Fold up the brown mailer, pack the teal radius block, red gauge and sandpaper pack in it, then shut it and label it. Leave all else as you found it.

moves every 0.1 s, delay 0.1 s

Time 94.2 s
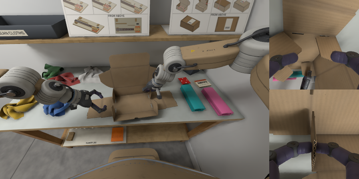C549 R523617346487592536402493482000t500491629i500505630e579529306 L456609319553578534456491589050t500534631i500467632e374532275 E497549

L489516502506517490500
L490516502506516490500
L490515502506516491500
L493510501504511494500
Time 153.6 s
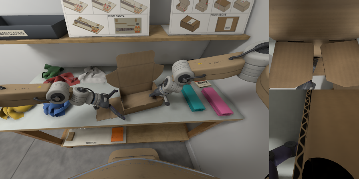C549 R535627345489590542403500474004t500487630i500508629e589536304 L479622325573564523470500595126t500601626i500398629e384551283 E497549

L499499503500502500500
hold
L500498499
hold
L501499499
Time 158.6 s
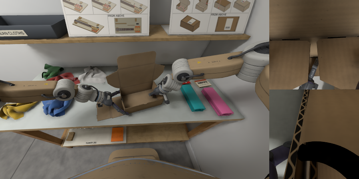C549 R535627347489590541404500473005t500486629i500507627e588536304 L483622328574564521472500596126t500583641i500417640e388551287 E497549

R499498497501503501500 L500499502500502500500t500489505i500518507
R500498496501505501500 L500499506500505500500t500488505i500520507
R500499496501506500500i500485491 L500499508500506501500t500487505i500521507
R500499496500506500500 L500499508500506501500t500487506i500523508
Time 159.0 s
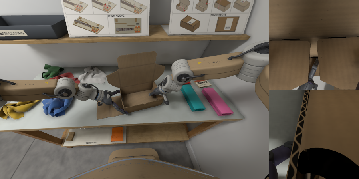C549 R535627346490590543403500477004t500487630i500508628e588536305 L482622329575564518477500597126t500582641i500418641e389550287 E497549

R500499495500506500500 L500499508500507500500t500486506i500524508
R500499494500507500500 L500499508500507500500t500485506i500525508
R500499494500507500500 L500499508500506500500t500484507i500527509
R500499495500507500500 L500499508500507500500t500483507i500528509
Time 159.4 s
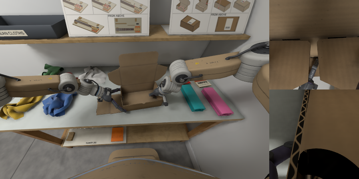C549 R536627345494590543401500486004t500487630i500508628e586536305 L482622333576564511485500599126t500582641i500418641e392549289 E497549

R500499495500506500500 L501499508500507500500
R500499495500506500500 L501499508500506500500
hold
R499499498500502500500 L502499501
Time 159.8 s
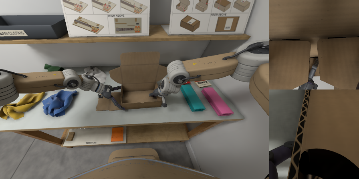C549 R536627344497590544400500494004t500487630i500508628e584537305 L481622336576564504494500600126t500582641i500419641e396549292 E497549

Lt500484506i500527508
hold
R499499498501500500500t500512492i500487493
R499499498503500500500t500510493i500491495
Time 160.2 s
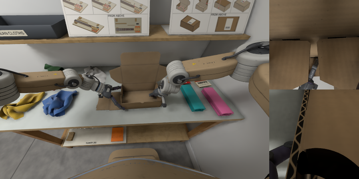C549 R536627344498590544400500495004t500487630i500507628e584537306 L481622336576564504494500600126t500582641i500419641e396549292 E497549

R499499498506500499500t500509495i500493497 Lt500483507i500529509
R499499498507500499500t500508495i500495498
R499499498508500499500t500507496i500496498
R499501498508500500500t500506496i500497498 Lt500478509i500532510
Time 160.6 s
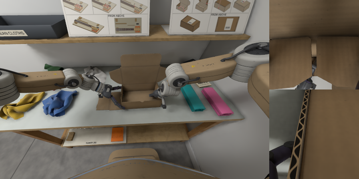C549 R537626344499587550400502495005t500486630i500508629e583537306 L481622336577564504494500600126t500579642i500422642e397549292 E497549

R499502499509500500500i500497499 Lt500484507i500523509
R499503499508500500500t500506496i500498499 Lt500487506i500518508
R499504498507500501500 L503500498t500489505i500517507
R500504498507499501500i500499500e498505501 Lt500491504i500514506
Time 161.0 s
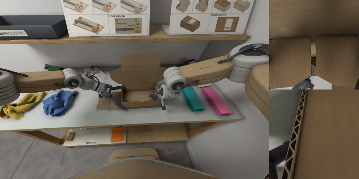C549 R537626344500583556400503496005t500485631i500507629e582538306 L481621337577564504494500600126t500580643i500419643e397549292 E497549

R500505498507499501500 Lt500492504i500511505
R500505498507499502500i500500499 Lt500492504i500509504
R501505498507498502500t500506497i500498498 Lt500493504i500508504
R501505498507498502500 Lt500493503i500508503
